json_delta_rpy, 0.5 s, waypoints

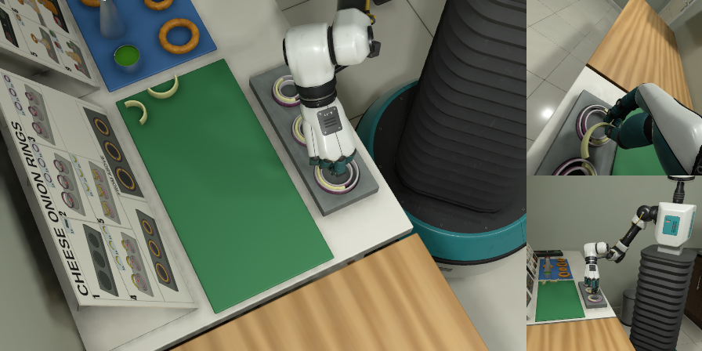R 440 -275 876, 0 -1 -100, 76 65 -1, 0, tips 15 39 124, 24 53 126, 7 54 125, -10 42 56, -22 41 51. Base. Camera 1035 -208 2065, -40 -13 -91, -32 95 1

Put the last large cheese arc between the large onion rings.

{"arm": {"position": {"x": -1.2, "y": 36.3, "z": -4.5}, "rotation": {"roll": 0.5, "pitch": 0.0, "yaw": 41.6}, "thumb": {"thumb_x": 1.6, "thumb_y": 11.5, "thumb_z": -4.2}, "index": {"index_x": -2.1, "index_y": -6.8, "index_z": -2.3}, "middle": {"middle_x": -0.5, "middle_y": -5.1, "middle_z": -2.3}, "ring": {"ring_x": 0.3, "ring_y": -0.1, "ring_z": 0.1}, "little": {"little_x": 0.7, "little_y": -0.9, "little_z": 0.6}}, "base": {"forward": -0.4, "left": -0.5, "turn_left": 0.0}}
